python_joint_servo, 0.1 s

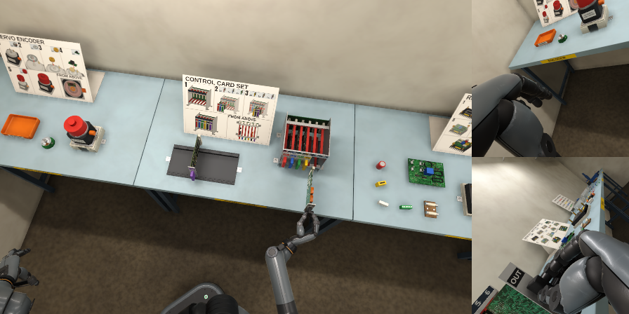R joints -59 27 28 122 123 60 18, 158 -697 109, 71 -70 7, -70 -71 7, 5, tips 17 34 123, 24 55 125, 6 55 125, -13 56 120. L joints 30 76 -19 130 59 -81 52, 546 262 232, 0 0 -100, -100 0 0, 96, tips 17 13 122, 29 -106 123, 6 -107 125, -18 -107 121. Torso joints 676. Base. Camera 104 -305 1368, 32 -21 -93, -55 -83 0
right.servo_j([-1.037, 0.464, 0.496, 2.138, 2.144, 1.051, 0.315])
right.gripper.move(0.005)
right.move_thumb(0.017, 0.034, 0.123)
right.move_index(0.024, 0.055, 0.125)
right.move_middle(0.006, 0.055, 0.125)
right.move_ring(-0.013, 0.056, 0.120)
left.servo_j([0.517, 1.332, -0.331, 2.264, 1.031, -1.414, 0.913])
left.gripper.move(0.096)
left.move_thumb(0.017, 0.013, 0.122)
left.move_index(0.029, -0.106, 0.123)
left.move_middle(0.006, -0.107, 0.125)
left.move_ring(-0.018, -0.107, 0.121)
torso.move(0.676)
base.move(0.000, 0.000, 0.000)

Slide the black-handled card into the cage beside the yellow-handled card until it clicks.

right.servo_j([-1.022, 0.466, 0.498, 2.126, 2.137, 1.051, 0.325])
right.gripper.move(0.000)
right.move_thumb(0.026, 0.082, 0.093)
right.move_index(0.022, 0.025, 0.107)
right.move_middle(0.006, 0.038, 0.115)
right.move_ring(-0.013, 0.051, 0.118)
left.servo_j([0.516, 1.332, -0.330, 2.264, 1.031, -1.413, 0.913])
